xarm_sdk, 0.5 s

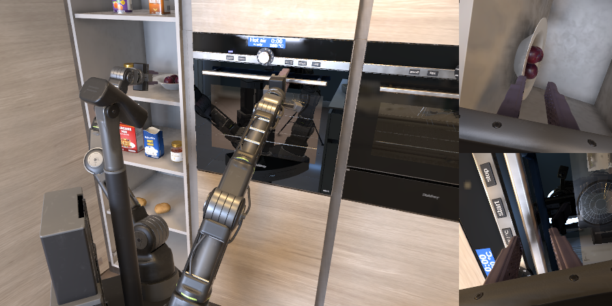R 600 268 1364, 67 72 20, 14 14 -98, 42. L 233 770 1291, 62 75 -23, 15 18 97, 30. Camera -72 -806 1640, 36 84 -41, 92 -39 1
right.set_servo_cartesian([600.4, 268.1, 1364.4, -78.6, -0.5, -43.1])
right.set_gripper_position(325)
left.set_servo_cartesian([233.0, 770.4, 1291.3, 103.3, 0.0, 140.6])
left.set_gripper_position(231)

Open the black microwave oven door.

right.set_servo_cartesian([600.7, 269.8, 1365.2, -78.3, -0.6, -43.1])
left.set_servo_cartesian([233.1, 770.7, 1291.2, 103.3, 0.1, 140.6])
